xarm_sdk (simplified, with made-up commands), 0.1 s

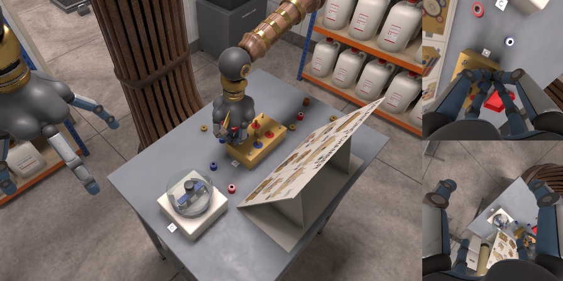R 412 -628 372, 0 0 -100, 10 99 0, 195, tips 0 -110 179, 109 0 179, 0 109 179, -109 0 179. L 507 -203 92, 0 0 -100, -37 -93 0, 13, tips 0 16 179, 17 0 179, 0 -16 179, -16 0 179. Base. Camera 868 -687 816, -43 46 -78, 76 65 -5
right.set_servo_cartesian([411.7, -627.5, 372.5, -180.0, 0.0, 174.1])
right.set_gripper_position(850)
right.move_thumb(0.0, -109.6, 178.9)
right.move_index(109.4, 0.0, 179.0)
right.move_middle(0.0, 109.4, 179.0)
right.move_ring(-109.4, 0.0, 179.0)
left.set_servo_cartesian([507.5, -203.0, 92.3, 180.0, 0.0, -21.7])
left.set_gripper_position(56)
left.move_thumb(0.0, 16.0, 179.3)
left.move_index(16.6, -0.1, 179.2)
left.move_middle(-0.2, -16.4, 179.4)
left.move_ring(-15.6, 0.3, 178.9)
base.move(0.0, 0.0, 0.0)

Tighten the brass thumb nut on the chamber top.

right.set_servo_cartesian([412.2, -627.6, 372.4, -180.0, 0.0, 174.1])
left.set_servo_cartesian([507.8, -202.3, 84.5, 180.0, 0.1, -45.2])
left.set_gripper_position(48)
left.move_thumb(0.0, 15.9, 178.7)
left.move_index(14.6, 0.8, 178.1)
left.move_middle(1.2, -14.8, 179.0)
left.move_ring(-17.9, -1.4, 180.5)
base.move(0.0, -0.1, 0.0)
